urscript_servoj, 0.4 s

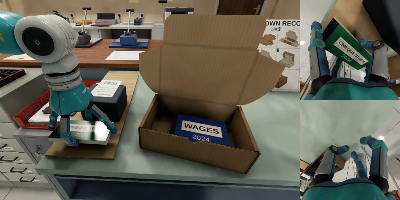R joints 64 67 -63 99 -95 76 42, 504 -315 912, 14 10 -99, -99 -4 -14, 10, tips 0 -12 123, 39 0 123, 0 12 123, -97 0 107. L joints 46 61 -65 119 -114 81 80, 359 263 793, -1 -1 -100, 97 23 -1, 59, tips 0 35 123, 81 0 120, 0 -37 123, -79 0 121. Torso joints 438. Base. Head 17 33. Camera 162 26 1051, 80 24 -55, 29 -96 0
servoj([1.1213, 1.1709, -1.0985, 1.7208, -1.6623, 1.3280, 0.7333]) # right
rq_move(234) # right
set_thumb([0.000, -0.012, 0.123]) # right
set_index([0.039, 0.000, 0.123]) # right
set_middle([0.000, 0.012, 0.123]) # right
set_ring([-0.097, 0.000, 0.107]) # right
servoj([0.8114, 1.0579, -1.1363, 2.0798, -1.9960, 1.4173, 1.4034]) # left
rq_move(135) # left
set_thumb([0.000, 0.035, 0.123]) # left
set_index([0.081, 0.000, 0.120]) # left
set_middle([0.000, -0.037, 0.123]) # left
set_ring([-0.079, 0.000, 0.121]) # left
set_torso([0.438])
set_base([0.000, 0.000, 0.0000])
set_head([0.2971, 0.5812])

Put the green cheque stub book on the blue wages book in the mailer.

servoj([1.1035, 1.1409, -1.1099, 1.6461, -1.6757, 1.2999, 0.6807]) # right
set_ring([-0.097, 0.000, 0.108]) # right
servoj([0.9952, 1.0769, -1.0600, 2.1092, -1.7875, 1.5480, 1.3858]) # left
rq_move(165) # left
set_thumb([0.000, 0.018, 0.118]) # left
set_index([0.077, 0.000, 0.121]) # left
set_middle([0.000, -0.013, 0.116]) # left
set_ring([-0.078, 0.000, 0.121]) # left
set_torso([0.437])
set_base([0.000, 0.000, -0.0004])
